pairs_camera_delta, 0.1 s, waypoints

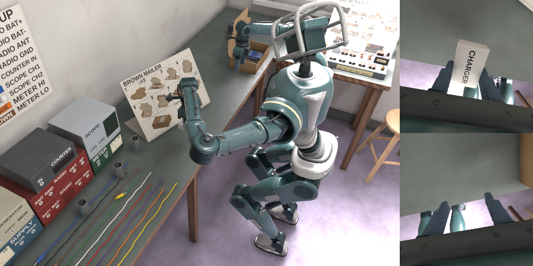R 210 -359 1730, 0 72 70, 48 -61 63, 64. L -42 -32 1392, 0 72 69, 47 -61 63, 44. Base. Camera 1083, 0 -72 -69

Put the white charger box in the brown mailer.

R: position x=+0 y=+1 z=+0 rotation rx=+0.0 ry=-0.4 rz=+0.3 | L: position x=+0 y=+0 z=+0 rotation rx=-0.1 ry=+0.1 rz=+0.5 grip=-10 | base forward=-7 left=-59 turn_left=+0.0
